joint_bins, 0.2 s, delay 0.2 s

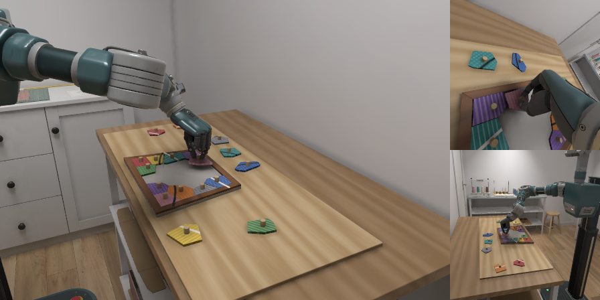R joints 79 43 -100 111 43 -94 118, 526 -161 53, 0 0 -100, 72 -70 0, 1, tips 15 34 124, 16 57 125, 7 43 70, -10 41 62, -21 40 55. Torso joints 679. Base. Camera 169 -1063 460, 41 83 -38, 90 -44 -1

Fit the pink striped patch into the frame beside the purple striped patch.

128 128 128 127 128 129 128 0 128 128 128 128 128 128 128 128 128 128 128 128 128 128 128 128 128 128 128
